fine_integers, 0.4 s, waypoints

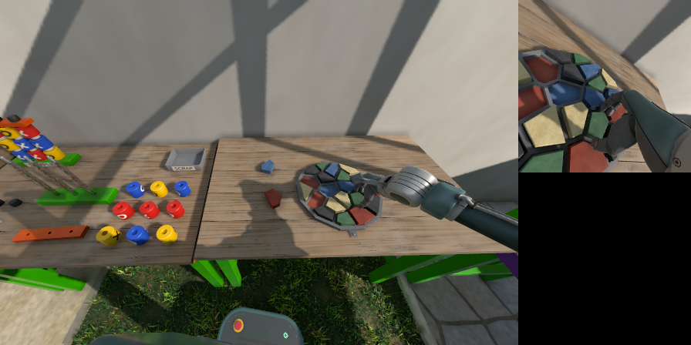R 524 -291 42, 0 0 -100, 99 -12 0, 52, tips 15 14 124, 24 82 125, 6 80 125, -10 40 60, -22 40 54. Base. Camera 131 7 551, 66 10 -74, 15 -99 0
52386,-29093,4157,-23469,-20832,52,5241,1534,1351,12449,2433,8181,12526,603,8002,12531,-981,4040,6010,-2186,4038,5424,0,0,0

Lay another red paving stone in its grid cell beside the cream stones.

53203,-31480,6666,-24100,-20093,40,7782,1534,-121,12450,2363,9625,12529,604,9475,12507,-978,4120,6333,-2184,4038,5604,-7,-1,2
